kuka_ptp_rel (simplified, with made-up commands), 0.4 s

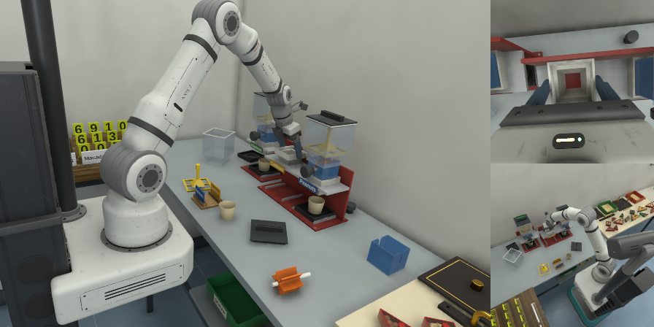R joints -19 32 97 -15 30 31, 670 181 178, 38 0 -92, -1 -100 0, 85. Torso joints 454. Base. Camera -104 -694 585, 51 77 -38, 85 -52 7

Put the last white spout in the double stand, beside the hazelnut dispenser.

PTP_REL {A1 -0.03, A2 1.56, A3 1.06, A4 -1.31, A5 -2.53, A6 1.51}
GRIP(75.6)
